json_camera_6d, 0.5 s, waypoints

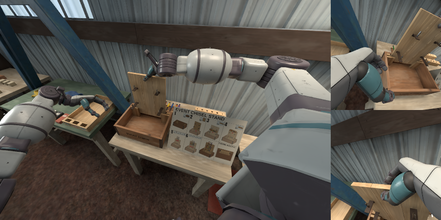R -117 -208 702, -67 35 65, 31 -66 68, 10, tips 21 41 153, 29 72 154, 6 72 155. L -414 6 717, 70 67 23, -19 49 -85, 69, tips 21 -14 153, 30 -103 155, 6 -103 154. Base. Head -32 44. Camera 735, 0 -72 -69
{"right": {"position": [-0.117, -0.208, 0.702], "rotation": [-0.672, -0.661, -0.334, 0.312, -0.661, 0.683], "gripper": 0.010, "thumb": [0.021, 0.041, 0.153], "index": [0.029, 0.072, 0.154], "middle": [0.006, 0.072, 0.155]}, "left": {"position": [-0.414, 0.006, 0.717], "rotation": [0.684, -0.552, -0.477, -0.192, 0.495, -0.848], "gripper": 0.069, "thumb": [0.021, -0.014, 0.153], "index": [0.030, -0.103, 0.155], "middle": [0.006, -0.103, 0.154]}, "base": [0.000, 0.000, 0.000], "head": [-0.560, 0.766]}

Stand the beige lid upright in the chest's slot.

{"right": {"position": [-0.116, -0.182, 0.723], "rotation": [-0.671, -0.662, -0.334, 0.312, -0.661, 0.682], "gripper": 0.000, "thumb": [0.026, 0.064, 0.145], "index": [0.029, 0.058, 0.149], "middle": [0.006, 0.063, 0.151]}, "left": {"position": [-0.414, 0.006, 0.716], "rotation": [0.684, -0.552, -0.477, -0.192, 0.495, -0.847], "gripper": 0.069, "thumb": [0.021, -0.013, 0.153], "index": [0.030, -0.103, 0.155], "middle": [0.006, -0.102, 0.154]}, "base": [0.000, 0.000, 0.000], "head": [-0.560, 0.766]}
